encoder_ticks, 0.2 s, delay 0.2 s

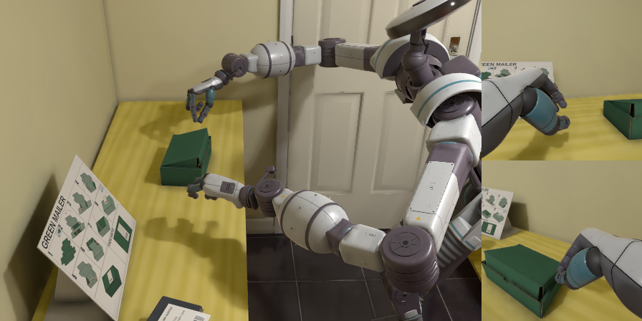R joints 77 69 -47 100 81 -38 25, 806 -366 942, 19 46 -87, 97 6 24, 0, tips 22 49 153, 25 67 155, 9 54 93. L joints 91 58 -79 115 -6 -29 114, 793 110 926, 45 -61 -66, -85 -5 -53, 20, tips 21 -38 153, 30 -78 155, 6 -78 154. Torso joints 391. Base. Camera 765 1513 1902, -5 -85 -52, -100 7 -1
2930,2831,1511,3186,2972,1619,2332,0,22,49,153,25,67,155,9,54,93,3083,2710,1154,3355,1976,1719,3350,20,21,-38,153,30,-78,155,6,-78,154,391,0,0,2048

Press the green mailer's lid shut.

3011,2751,1495,3129,3027,1465,2169,0,22,56,151,26,61,153,9,54,86,3053,2822,1175,3379,1919,1749,3347,20,22,-37,153,30,-78,155,6,-78,154,392,0,0,2048
